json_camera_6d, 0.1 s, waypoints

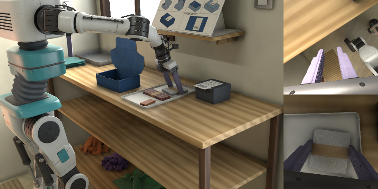R 169 -29 1651, 36 82 45, 43 28 -86, 89. L -403 -229 1880, 4 95 32, 19 30 -93, 32. Base. Camera 1350, -6 -94 -33
{"right": {"position": [0.169, -0.029, 1.651], "rotation": [0.825, -0.507, 0.250, 0.432, 0.280, -0.857], "gripper": 0.089}, "left": {"position": [-0.403, -0.229, 1.880], "rotation": [0.981, -0.093, 0.169, 0.190, 0.304, -0.933], "gripper": 0.032}, "base": [0.000, 0.000, 0.000]}

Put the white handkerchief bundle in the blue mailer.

{"right": {"position": [0.158, -0.053, 1.632], "rotation": [0.824, -0.502, 0.261, 0.443, 0.285, -0.850], "gripper": 0.086}, "left": {"position": [-0.403, -0.229, 1.881], "rotation": [0.981, -0.093, 0.169, 0.190, 0.304, -0.933], "gripper": 0.032}, "base": [0.000, 0.000, 0.000]}
